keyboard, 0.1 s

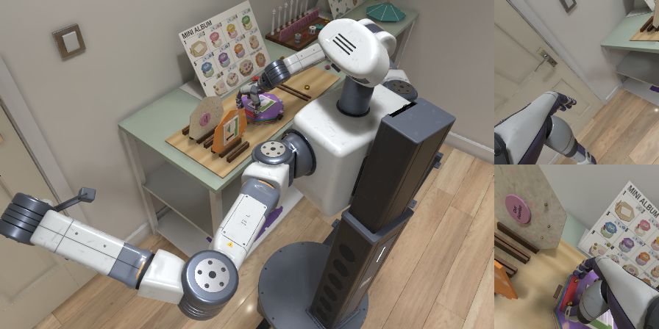R 18 866 1121, -2 100 -2, -77 0 64, 61, tips 15 9 125, 24 84 126, 7 86 125, -10 41 61, -22 40 55. L -410 702 447, 0 100 0, 58 0 -81, 96, tips 15 12 123, 21 -106 124, 4 -106 125, -13 -107 122, -28 -104 102. Base. Camera 925, 1 72 69, 100 -1 0

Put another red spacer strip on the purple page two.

R> z10 thumb 0 -2 0
